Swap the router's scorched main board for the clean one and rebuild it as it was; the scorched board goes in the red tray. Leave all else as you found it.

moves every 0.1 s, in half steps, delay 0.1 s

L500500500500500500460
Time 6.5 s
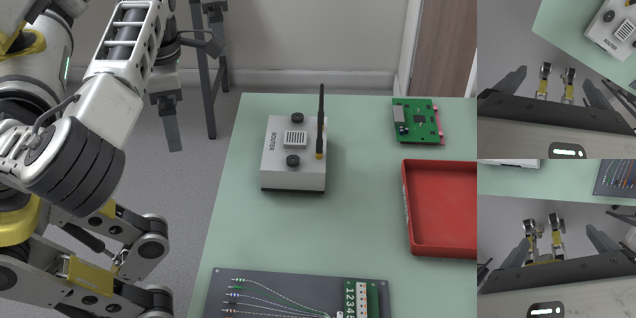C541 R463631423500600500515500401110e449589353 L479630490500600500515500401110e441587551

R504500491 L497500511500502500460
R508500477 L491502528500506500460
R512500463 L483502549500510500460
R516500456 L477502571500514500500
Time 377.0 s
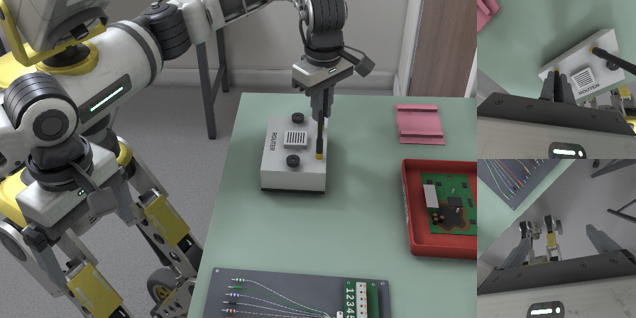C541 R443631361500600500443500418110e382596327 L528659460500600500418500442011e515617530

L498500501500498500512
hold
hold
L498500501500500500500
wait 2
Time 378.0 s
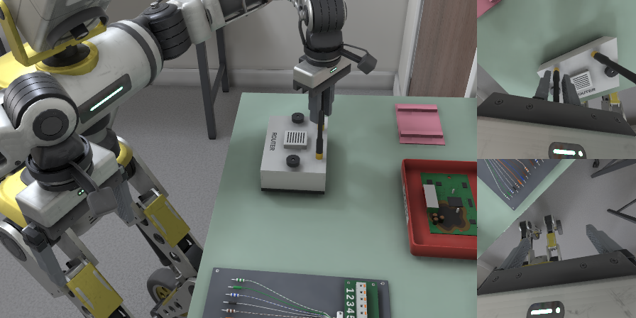C541 R443631361500600500443500418110e382596327 L528659460500600500442500418023e515616530

L500500500500394500500
L502500499500392500500e499492498
L502500499500392500500
L500498500500394500500
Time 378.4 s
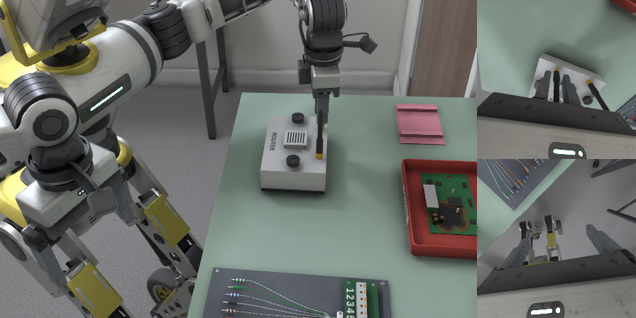C541 R443631361500600500443500418110e382596327 L528659460500600500520500402023e515615530

L500500500500394500500
L500500500500392500500
L500500500500392500500
L500500500499394498500e498492501
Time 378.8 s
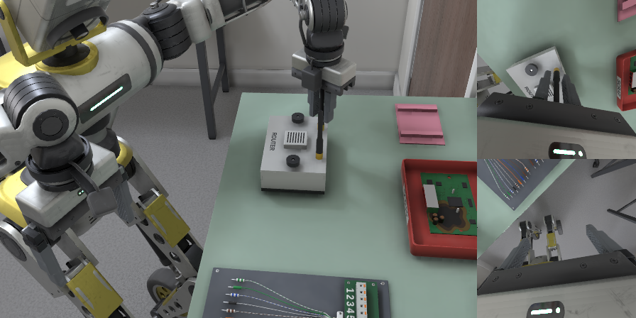C541 R443631361500600500443500418110e382596327 L528659460500600500585501447023e515616530

L500500500499394498500
L499500498498392501500
L500500500498392501500
L500500500500394500500
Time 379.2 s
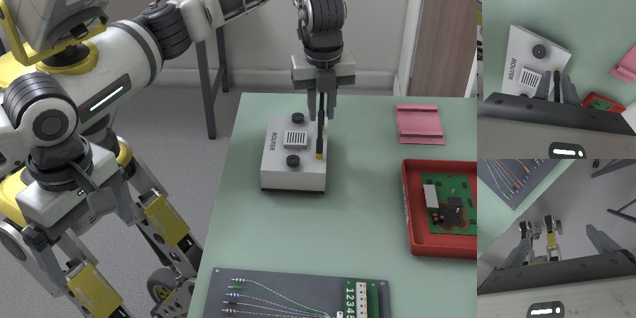C541 R443631361500600500443500418110e382596327 L528659460500600500597500526023e515615530

L500500500500394500500
L502500499500392500500e499490498
L502498499500392500500
L500498500500394500500
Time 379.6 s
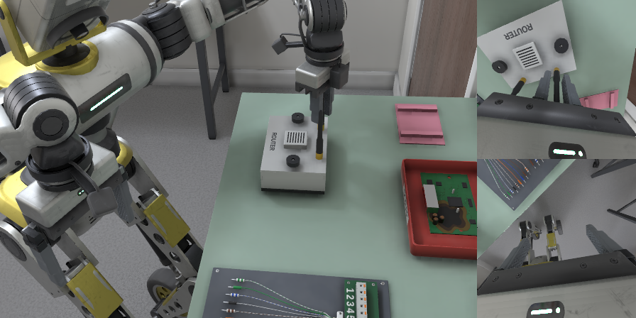C541 R443631361500600500443500418110e382596327 L528659460500600500547500588023e515614530

L500500500500394500500
L500500500500394500500
L500500500500392500500
L500500500500392500500
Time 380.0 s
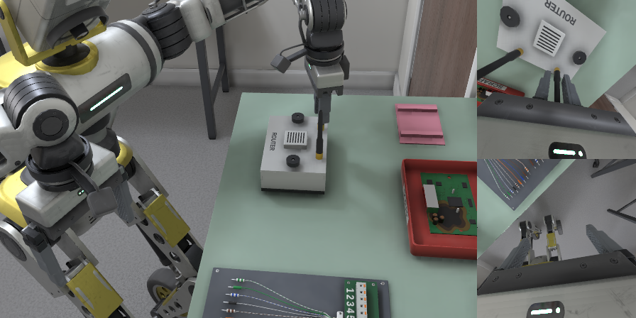C541 R443631361500600500443500418110e382596327 L528659460500600500479500598023e515614530

L500500500498394501500e498490499
L500500500498394501500
L500500500500400500500
L500500500501438502500
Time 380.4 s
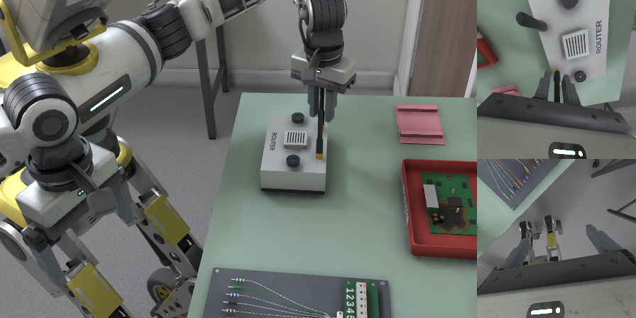C541 R443631361500600500443500418110e382596327 L528659460500600500415500552023e515613530

L500500500501478502500
hold
hold
L500500500500502500485
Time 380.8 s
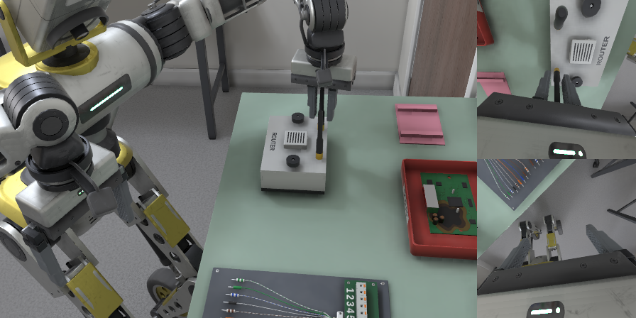C541 R443631361500600500443500418110e382596327 L528659460500600500406499535023e515613530

hold
L502500499499500498500
hold
L502500499500508500496
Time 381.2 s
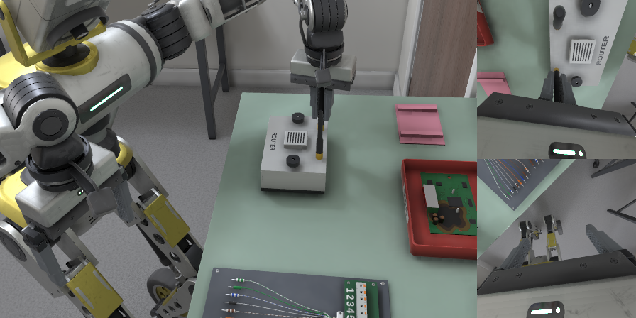C541 R443631361500600500443500418110e382596327 L528659460500600500407500536012e515613530

L502500499500546500500
L502500499500584500500
L502500499500604500500
L502500499500608500500
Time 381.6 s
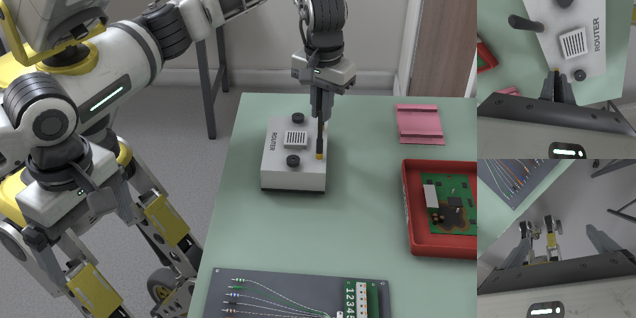C541 R443631361500600500443500418110e382596327 L528659460500600501430499571012e515614530

L501500498500608500500e500496500
L501500498500608500500
L501500498500608500500
L499500498498608501500
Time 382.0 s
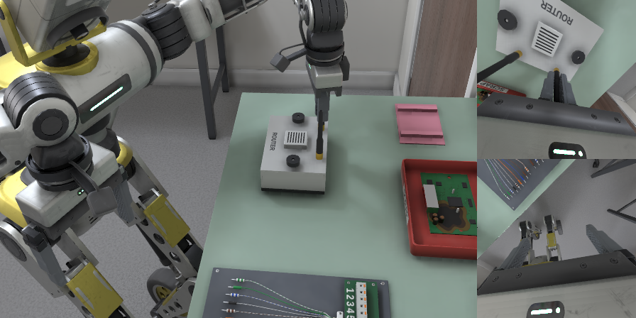C541 R443631361500600500443500418110e382596327 L528659460500600501504499600012e515614530

L499500498498610501500
L499500498500610500500
L499500498500608500500e500498500
L499500498500608500500
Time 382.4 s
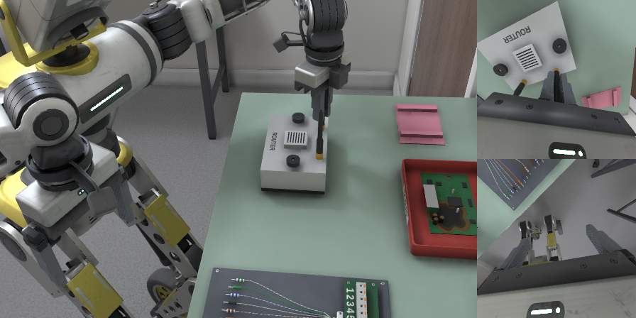C541 R443631361500600500443500418110e382596327 L528659460500600500582500558012e515615530

L499500498500608500500
L499500498500608500500
L499500498500610500500
L499500498500610500500e499496502
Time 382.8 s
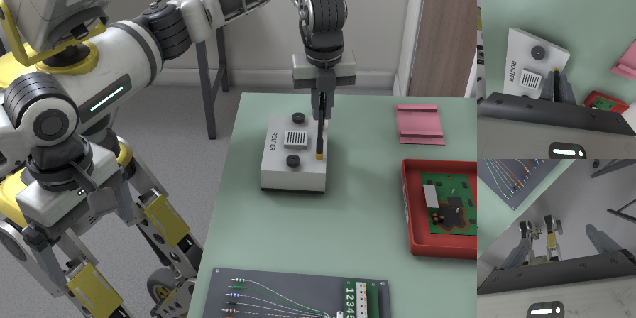C541 R443631361500600500443500418110e382596327 L528659460500600500598500480012e515615530

L499500498500608500500
L499500498500608500500
L499498498500608500500
L499498498500608500500
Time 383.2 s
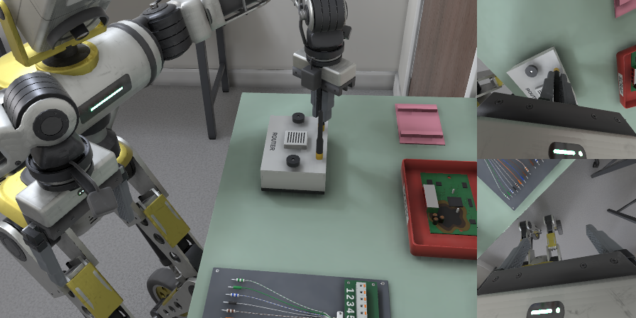C541 R443631361500600500443500418110e382596327 L528659460500600500561500420012e515615530

L499498498500608500500
L499498498500606500500e500496500
L499498498500606500500
L499498498500608500500
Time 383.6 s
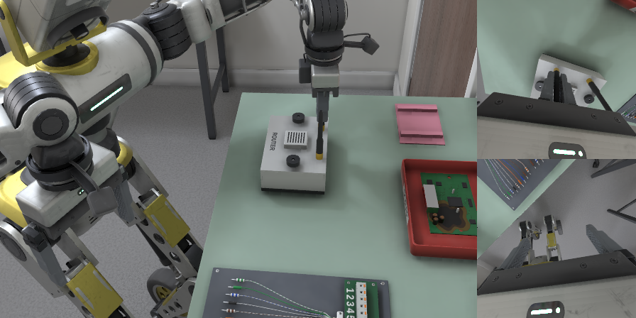C541 R443631361500600500443500418110e382596327 L528659460500600500484500401012e515616530

L498498501500608500500
L498498501500600500500
L498498501500562500500
L500498500500522500500
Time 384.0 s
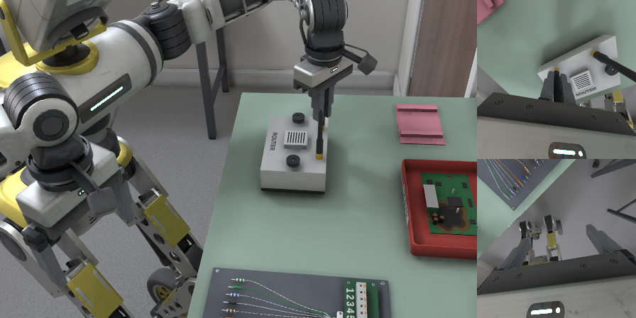C541 R443631361500600500443500418110e382596327 L528659460500600500421500439012e515616530

hold
hold
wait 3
L498496501
hold
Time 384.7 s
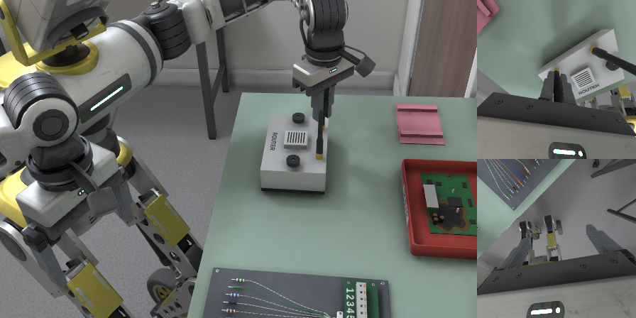C541 R443631361500600500443500418110e382596327 L528659460500600500418500442012e515616530

hold
hold
L500496500500500500511
hold
hold
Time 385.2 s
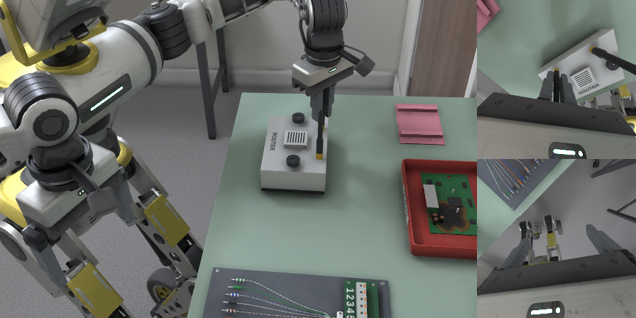C541 R443631361500600500443500418110e382596327 L528659460500600500418500442023e515616530

hold
L500502500500476500500
L500502500500432500500e499494498
L500500500500402500500
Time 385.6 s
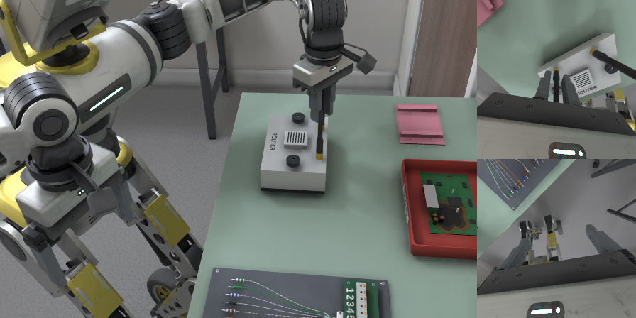C541 R443631361500600500443500418110e382596327 L528659460500600500428500431023e515616530

L500500500500394500500
L500500500500394500500
L500500500500394500500
L500500500498392501500e497492503
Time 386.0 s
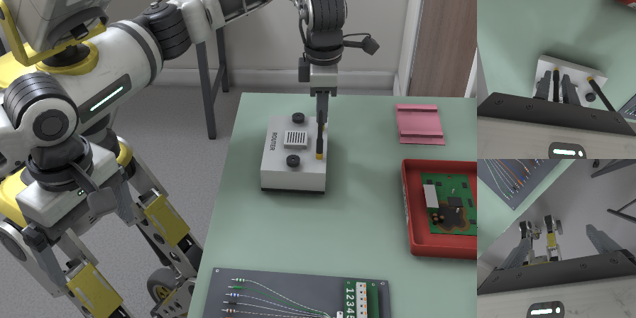C541 R443631361500600500443500418110e382596327 L528659460500600500499500400023e515616530

L500500500498392501500
L500500500500394500500
L500502500500394500500
L500500500500392500500
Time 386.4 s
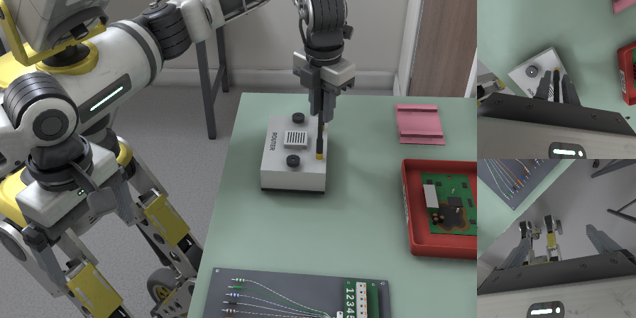C541 R443631361500600500443500418110e382596327 L528659460500600500572500431023e515615530

L500500500498392501500
L500500500498394501500
L500500500500394500500e499492498
L500500500500394500500
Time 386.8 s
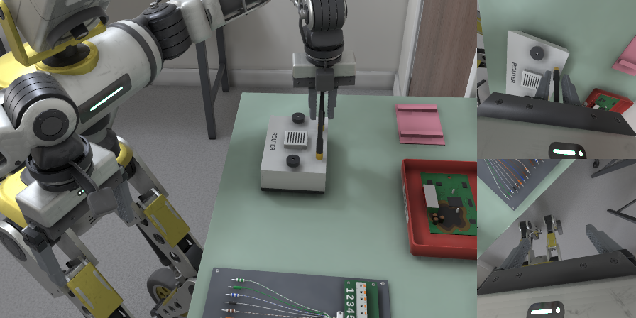C541 R443631361500600500443500418110e382596327 L528659460500600500599500515023e515615530

L500500500500392500500
L500500500500392500500
L500500500500394500500
L500500500500394500500e499494502
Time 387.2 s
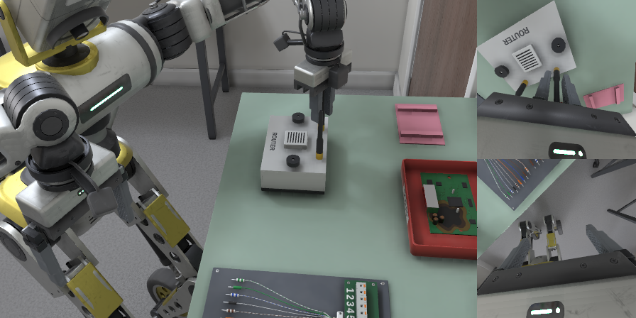C541 R443631361500600500443500418110e382596327 L528659460500600500557500582023e515615530

L500500500500392500500
L500500500500392500500
L500502500501394502500
L500500500500394500500
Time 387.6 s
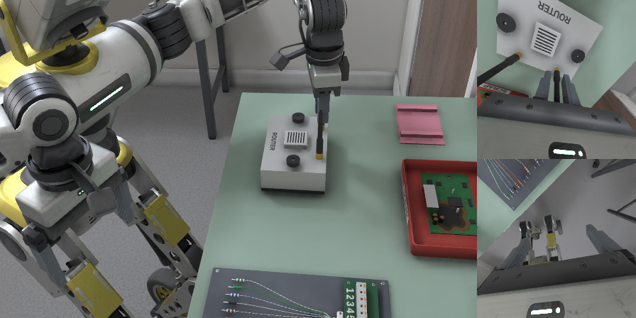C541 R443631361500600500443500418110e382596327 L528659460500600500479500598023e515614530

L500500500500392500500e498492501
L500500500500392500500
L500500500500394500500
L500500500500418500500
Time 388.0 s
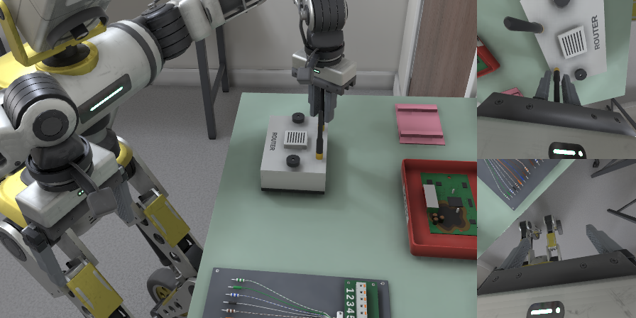C541 R443631361500600500443500418110e382596327 L528659460500600500414500551023e515613530

L500500500500460500500
hold
hold
hold
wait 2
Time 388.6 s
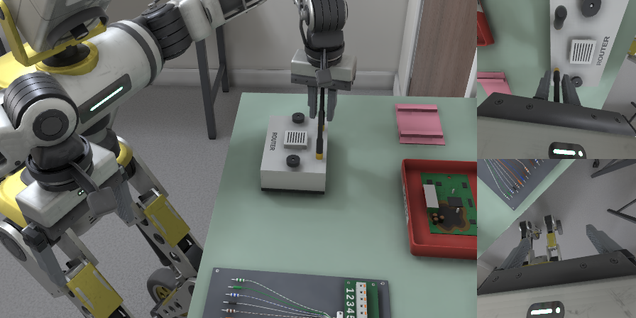C541 R443631361500600500443500418110e382596327 L528659460500600500407500536023e515613530

L500502500
hold
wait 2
L500500500500500500486
hold
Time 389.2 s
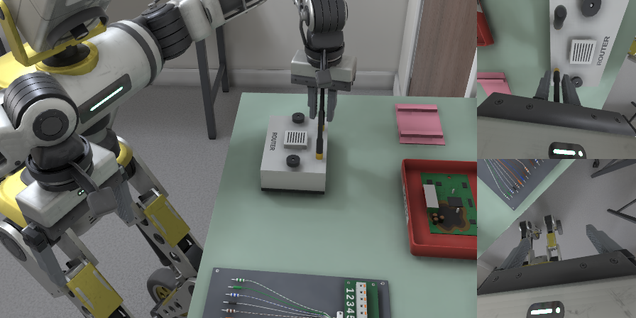C541 R443631361500600500443500418110e382596327 L528659460500600500407500536023e515613530

hold
L500500500500500500496
L500500500500524500496
L500500500500568500500
L500500500500596500500
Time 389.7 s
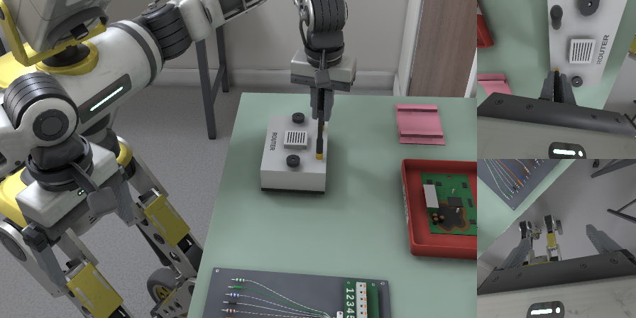C541 R443631361500600500443500418110e382596327 L528659460500600501409500542012e515613530

L500500500500606500500e499498502
L500500500500608500500
L500500500500606500500
L500500500500606500500
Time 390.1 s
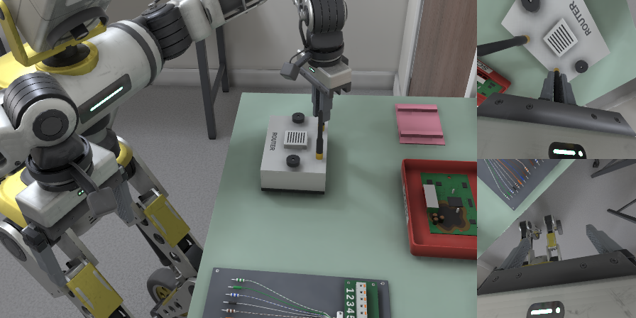C541 R443631361500600500443500418110e382596327 L528659460500600500465500594012e515614530

L500500500500608500500
L500500500500608500500e499498502
L499500498500606500500
L499500498500606500500
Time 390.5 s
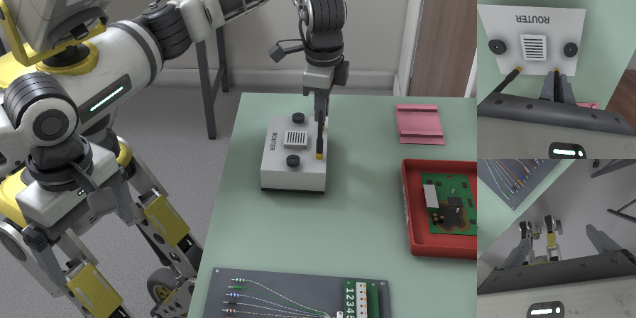C541 R443631361500600500443500418110e382596327 L528659460500600500553500585012e515614530

L499500498500608500500
L499500498500608500500
L499500498500608500500
L499500498500608500500e500498500
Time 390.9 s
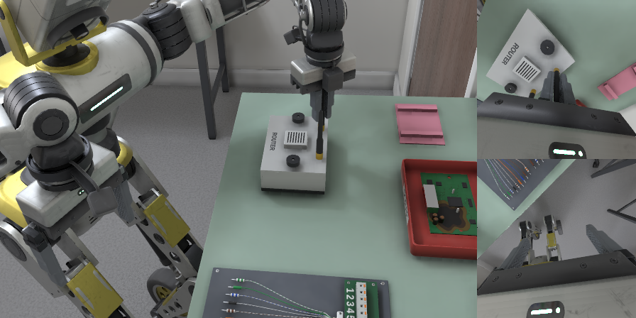C541 R443631361500600500443500418110e382596327 L528659460500600500595500530012e515615530

L499500498500606500500
L499500498500606500500
L499500498500608500500
L499500498500608500500
